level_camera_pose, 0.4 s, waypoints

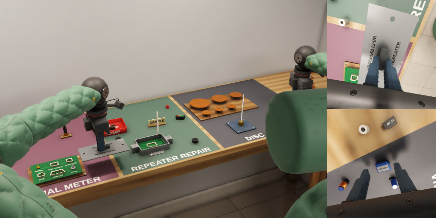R 575 735 1438, 0 100 1, 18 1 -98, 48. L -225 693 1044, 0 100 0, 39 0 -92, 11. Camera 1560, -1 47 88, 100 2 0
R644684609500600501518501402048 L444673511500600500539500408011

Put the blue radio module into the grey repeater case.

R643690608501600500522500402048 L444673511500600500539500408000
